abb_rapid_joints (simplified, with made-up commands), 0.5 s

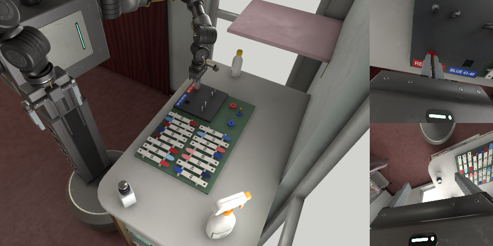R joints 133 28 -94 138 -70 37 -154, 340 -160 404, 0 0 -100, 0 100 0, 110. L joints 80 76 -111 112 -62 -14 -47, 348 498 52, 0 0 -100, 17 -98 0, 5. Torso joints 902. Base. Camera 908 -328 952, -39 51 -77, 78 63 2
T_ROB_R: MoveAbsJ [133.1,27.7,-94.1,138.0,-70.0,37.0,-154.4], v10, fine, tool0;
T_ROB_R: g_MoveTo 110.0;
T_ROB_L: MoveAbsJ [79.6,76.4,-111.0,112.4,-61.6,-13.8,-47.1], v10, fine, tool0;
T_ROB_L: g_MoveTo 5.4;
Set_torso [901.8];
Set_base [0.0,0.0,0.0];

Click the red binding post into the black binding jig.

T_ROB_R: MoveAbsJ [133.1,27.5,-94.2,137.7,-70.1,37.0,-154.6], v10, fine, tool0;
T_ROB_L: MoveAbsJ [78.0,75.6,-111.3,111.0,-59.7,-14.1,-48.0], v20, fine, tool0;
T_ROB_L: g_MoveTo 0.0;
Set_base [-0.2,0.0,0.0];
